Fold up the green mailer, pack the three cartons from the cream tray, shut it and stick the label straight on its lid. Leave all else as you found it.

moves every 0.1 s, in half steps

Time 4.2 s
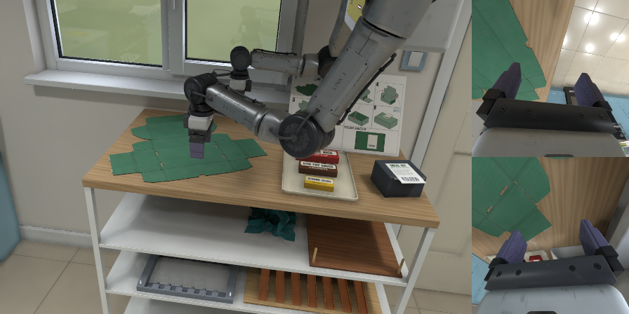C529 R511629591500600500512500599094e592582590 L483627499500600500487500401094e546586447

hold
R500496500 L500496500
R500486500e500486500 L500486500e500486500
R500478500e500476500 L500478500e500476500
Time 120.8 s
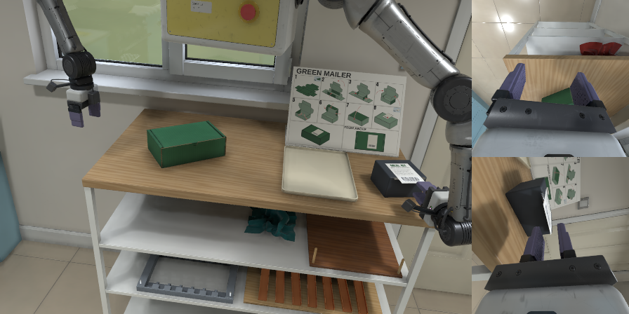C529 R641640480490500600500400500026e628563455 L388628540499600500529500596080e361508562

R499502504500500500500
hold
R500500500
R499502512
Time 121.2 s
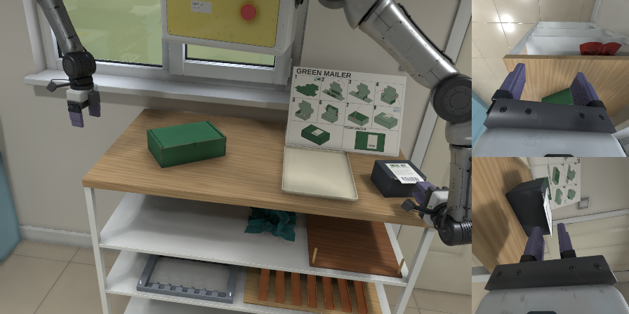C529 R641640480490500599500400500026e628563455 L388628540499600500529500596080e361508562

R496506532
R494506548
R496504549
R497502538500500500474
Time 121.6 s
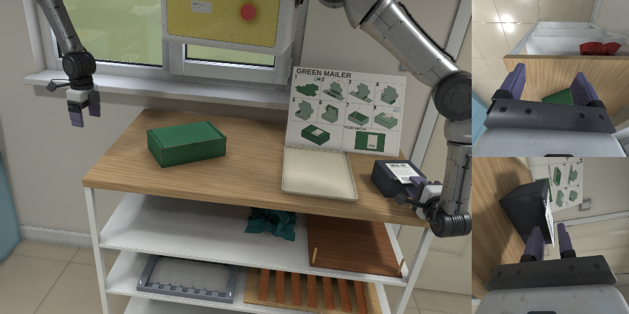C529 R640641490490500599500400500026e630562457 L388628540499600500529500596080e361508562

R499502524
R501500513
R499500504
hold
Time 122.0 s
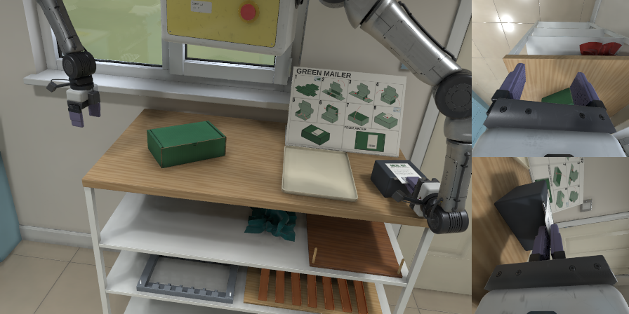C529 R640641492490500599500400500002e631562459 L388628540499600500529500596080e361508562

hold
hold
R501492496
R501478488
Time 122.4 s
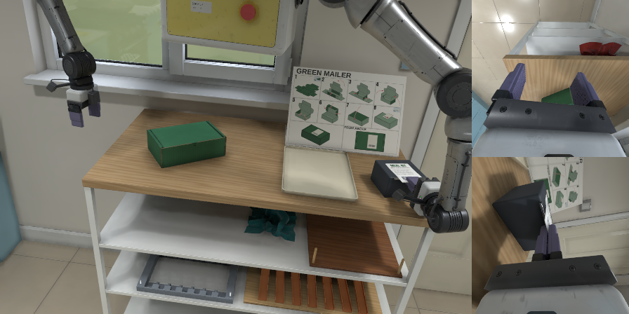C529 R640640492490499599500400499000e632561458 L387628540499600500529500596080e361508562

R501452466
R495432449
R466444482500496500500
R431468529500492500500
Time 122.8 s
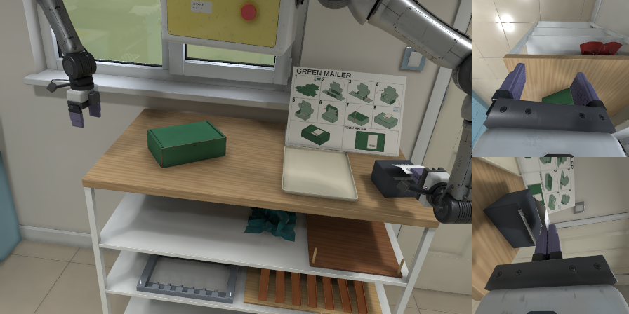C529 R635628487488501599500400501000e638549456 L388629540500600500529500596080e361508562

R414488556500492500500
R414496563500492500500e510496517
R414498566503490500500
R413500568503490500500
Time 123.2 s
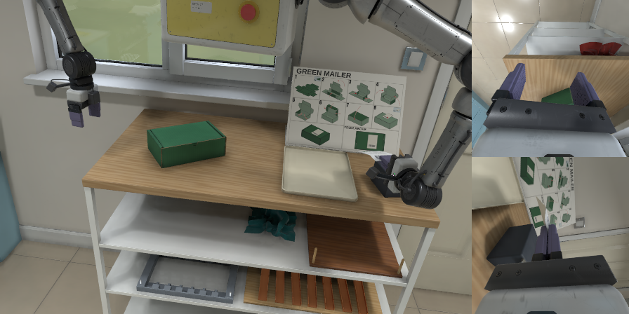C529 R617627501483500598500400500000e640547459 L388628540499600500529500596080e361508562

R413500565500490500500
R413500565500490500500
R414500566500492500500
R413500565500492500500
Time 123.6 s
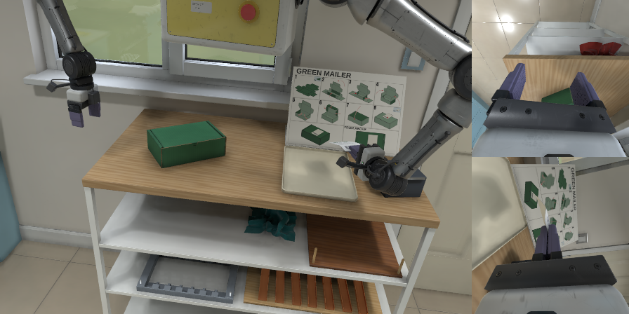C529 R597627515477500597500400500000e639551461 L388628540499600500529500596080e361508562

R414500566500490500500
R414500566500490500500
R415500564500492500500
R417500563500492500500
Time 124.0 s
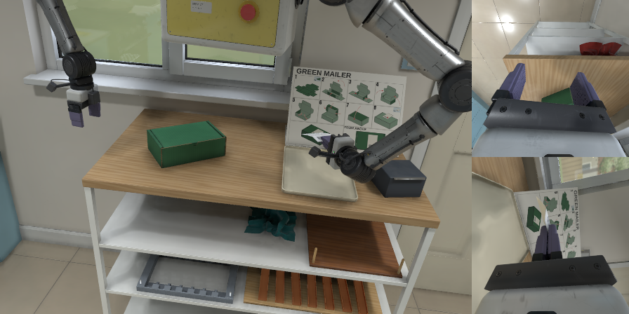C529 R579627529470500596500400500000e635559464 L388628540499600500529500596080e361508562

R415500564500492500500
R415498564500492500500
R414498563500492500500
R414500563498490499500e468550536
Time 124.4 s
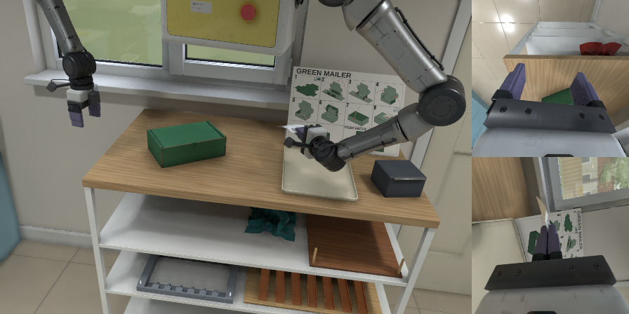C529 R562627541465499594500400499000e629570469 L388628540499600500529500596080e361508562

R415500564498490499500
R417498563499492502500
R415498562499492502500
R412500559500492500500
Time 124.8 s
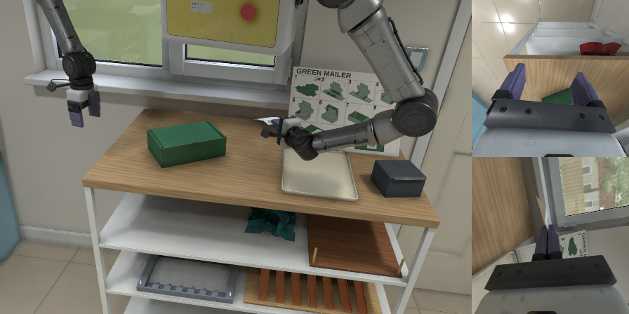C529 R543627555459500591500400500000e620581477 L388628540499600500529500596080e361508562

R409500552500492500500
R406502537498492499500
R400502521500492500500
R396502503500496500500
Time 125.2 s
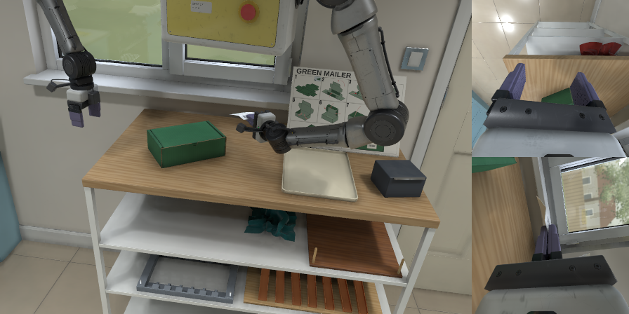C529 R519627564454500589500400500000e606592483 L388628540499600500529500596080e361508562

R399504482
R401506466
R404504459
R403504456
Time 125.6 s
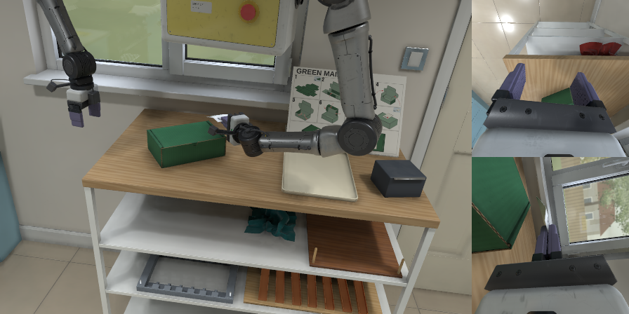C529 R500628558454500589500400500000e589599480 L388628540499600500529500596080e361508562

R404504454
R406504456
R406506456
R412506458
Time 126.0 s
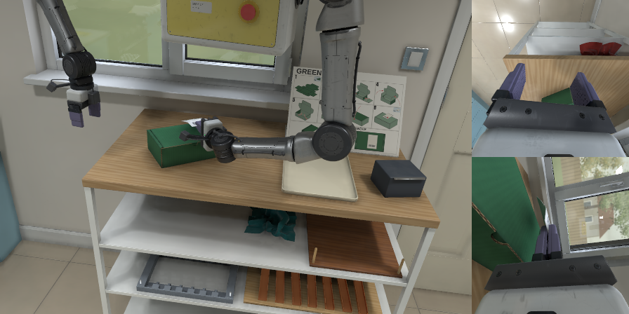C529 R477629547454500589500400500000e572602476 L388628540499600500529500596080e361508562

R446508472
R482512491
R502510501
hold
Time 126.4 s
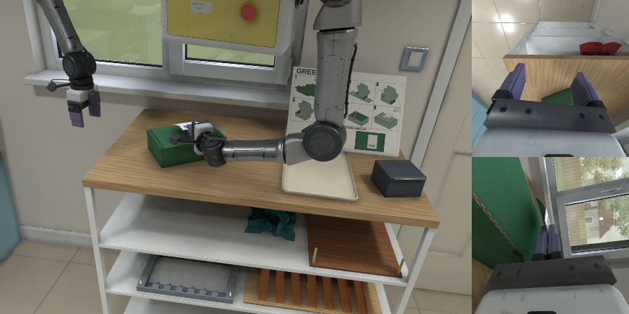C529 R472630544454500589500400500000e566603476 L388628540499600500529500596080e361508562

hold
hold
R498506499
R497512498
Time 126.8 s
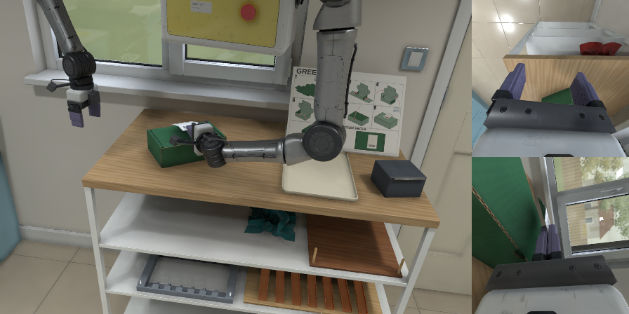C529 R472631544454500589500400500000e566603476 L388628540499600500529500596080e361508562

R496516499497498498500
R499518502492498497500
R500518500488500493500
R501518498486502492500
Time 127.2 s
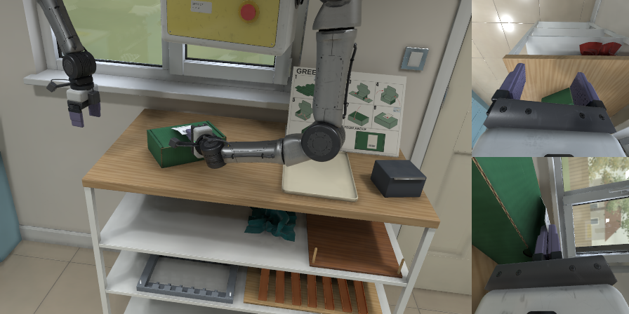C529 R472635544453508588496400507000e565603476 L388628540499600500529500596080e361508562

R500518497484500491500
R501516498484500491514
R501510498491500496500
hold
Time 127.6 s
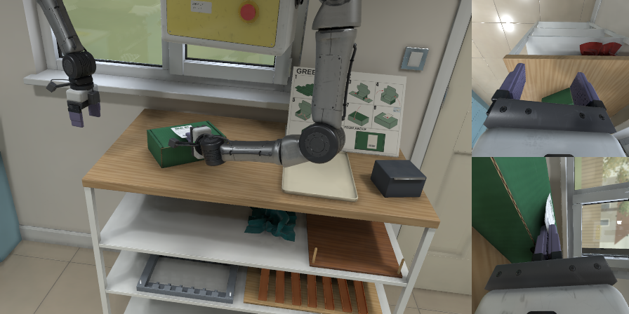C529 R472638544454517587492401515005e563602471 L388628540499600500529500596080e361508562

hold
hold
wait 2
R504500495
R508496486
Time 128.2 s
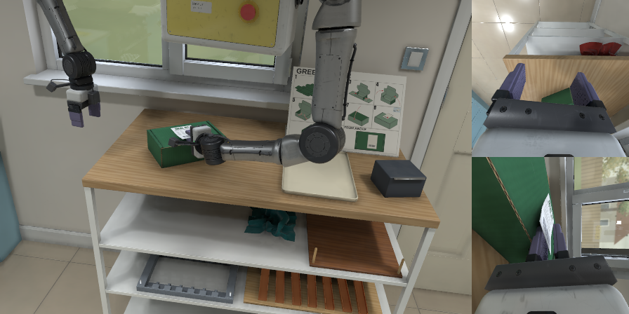C529 R472637544454517587492401515014e563602471 L387628540499600500529500596080e361508562

R518494466
R524492453
R519496467
R506498489
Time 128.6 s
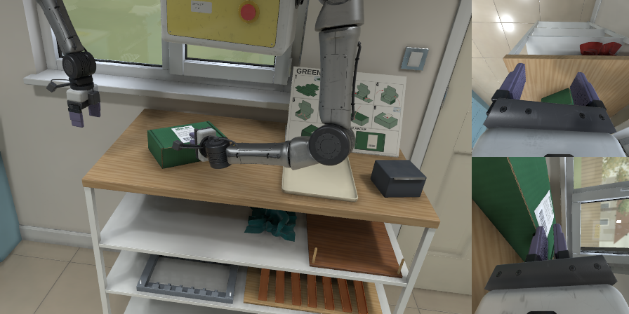C529 R476636536454517587492402515014e568600466 L388628540499600500529500596080e361508562

R499498502500500500500 L499500502
hold
hold
R496494512488500493486
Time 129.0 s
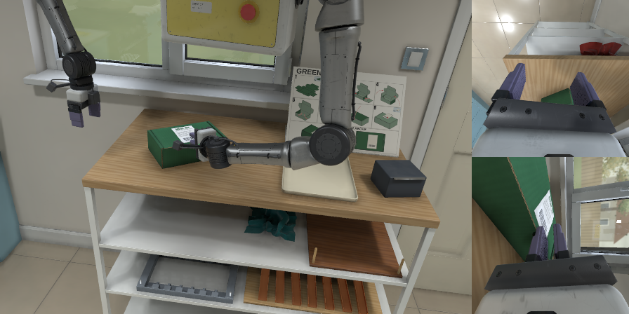C529 R476636536454517587492402515014e568600466 L388628540499600500529500596080e361508562

R491488526473502485500
R486484529469502485500
R484488535471500486500
R484494543472500484500
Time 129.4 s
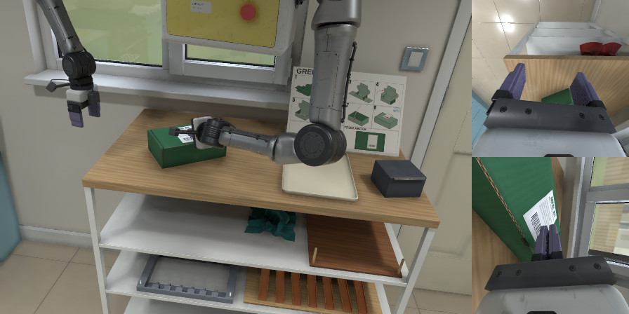C529 R473633543458540581482408535000e557598457 L387628540499600500529500596080e361508562

R475502554470498483500
R465512564466498482500
R458516574461500482500
R457516575460500480500
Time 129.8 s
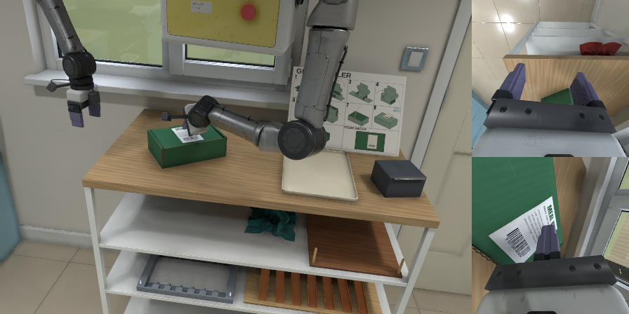C529 R466635556464564568471423557000e548602475 L388628540499600500529500596080e361508562

R470516555471498486500
R488518523488498493500
R500522500
R502520497
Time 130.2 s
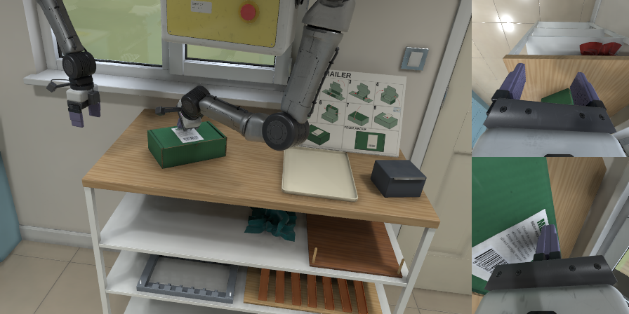C529 R462639563469574559465433566000e541602485 L388629540499600500529500596080e361508562

R500514500
hold
R504506491
R512494477
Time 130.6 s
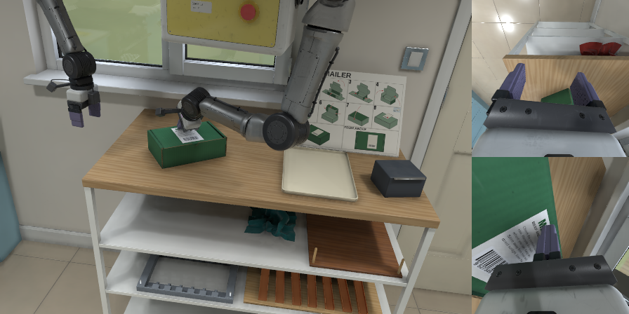C529 R462639563468574560465432565000e541602485 L387628540499600500529500596080e361508561

R520492463
R524500458
R515510469
R507516483
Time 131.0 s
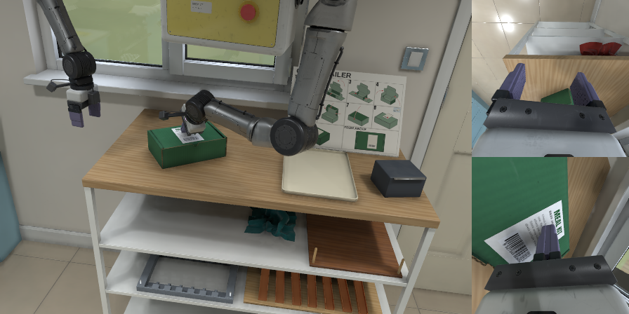C529 R467639555469574559465433566000e546603478 L388628540499600500529500596080e361508562

R501514498
R501512498
R506506489
R512494477
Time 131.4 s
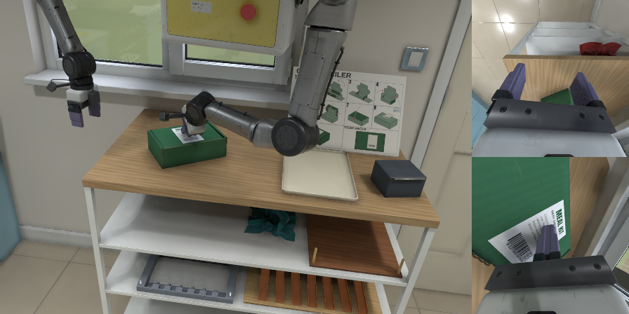C529 R467639555468574560466432565000e547602477 L387628540499600500529500596080e361508562

R520494463
R522500459
R517510470
R506514485
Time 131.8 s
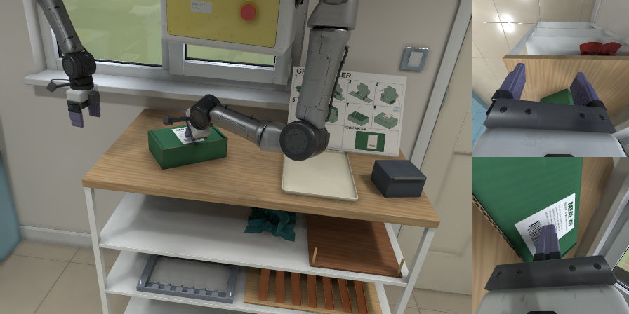C529 R471640547469574559465433566000e551602471 L388628540499600500529500596080e361508562

R501512498
R501512498
R502504497
R503492492
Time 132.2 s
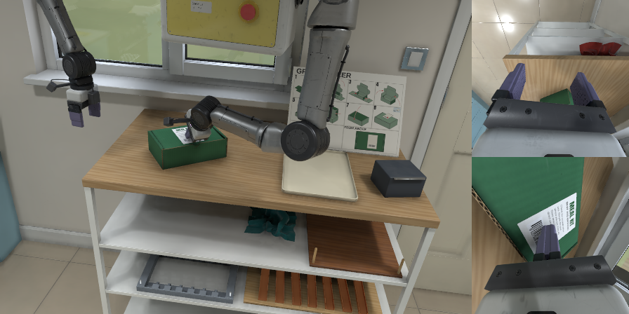C529 R471640547468574560465432565000e552602470 L387628540499600500529500596080e361508562

R503488492
hold
hold
R500498500
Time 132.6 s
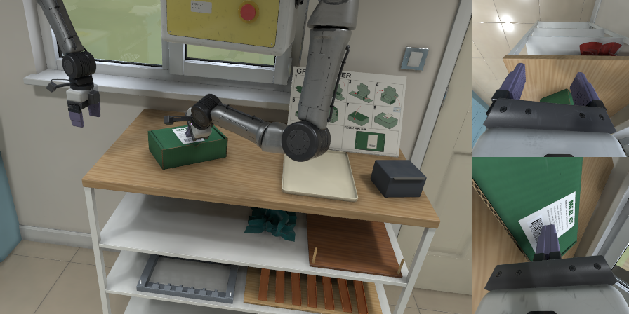C529 R472638546469574559465433566000e552602470 L388628540499600500529500596080e361508562

R501498498500500500540
R516482489500500500540
R537456473500500500540
R560442469495500496540
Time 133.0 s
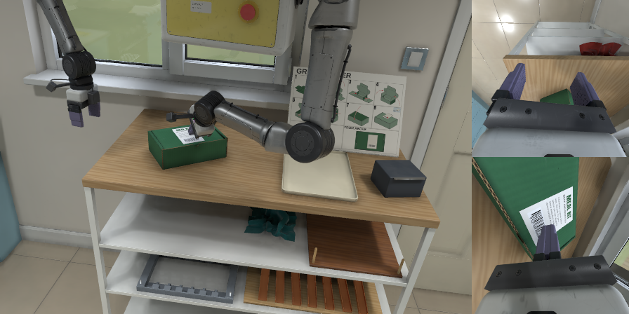C529 R476634543469574559465433566000e556601466 L387628540499600500529500596080e361508562

R571442481489500494540
R577446500484500491540
R581452512478500489540
R582456521475500487540
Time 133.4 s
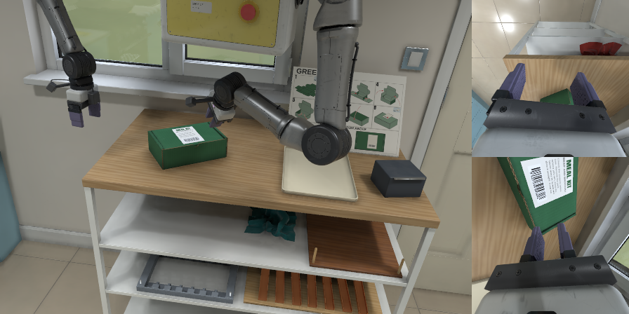C529 R492622541473582550461443573031e565601466 L388628540499600500529500596080e361508562

R583458522475500487540
R585456520475502487540
R585454520475502487500
R563466516481500489500
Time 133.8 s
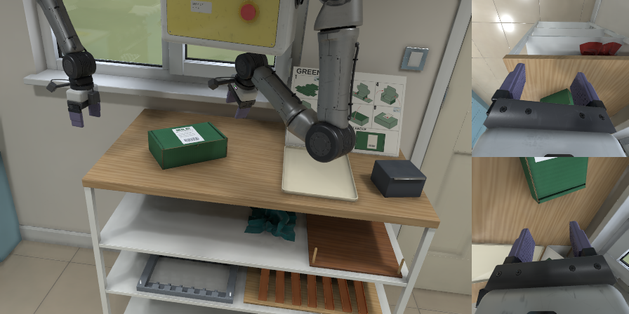C529 R510612546482592534457461582067e568602474 L388628540499600500529500596080e361508562

R528486509
R504498501
hold
hold
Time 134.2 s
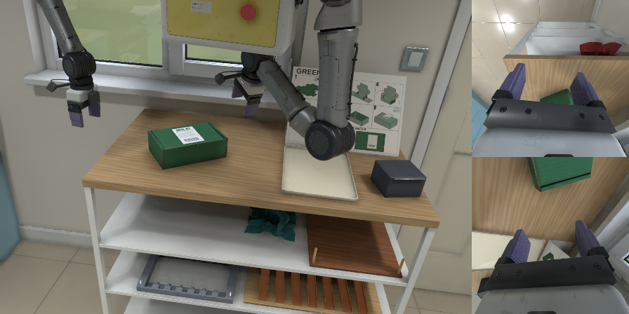C529 R514610546484594530456466583080e569603477 L388628540499600500529500596080e361508562

hold
hold
hold
hold
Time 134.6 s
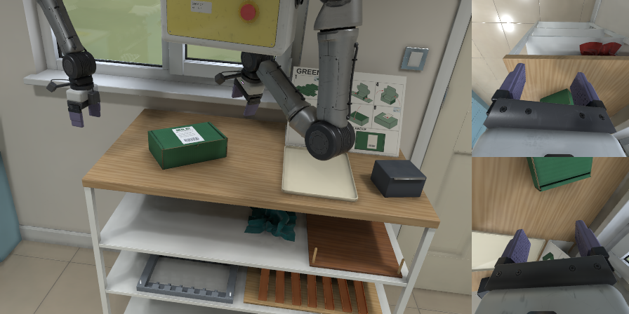C529 R514610547484594531456466583080e569603477 L388628540499600500529500596080e361508562

hold
hold
hold
hold
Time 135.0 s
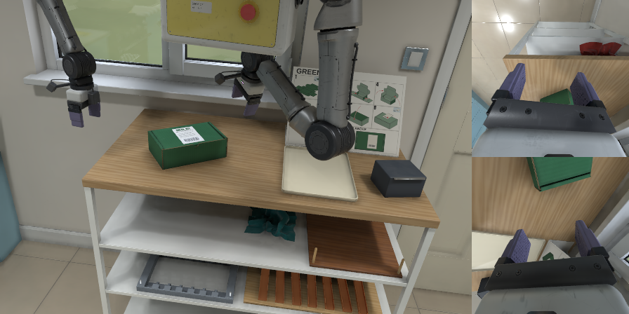C529 R514610547484594531456466583080e569603477 L388628540499600500529500596080e361508562

done
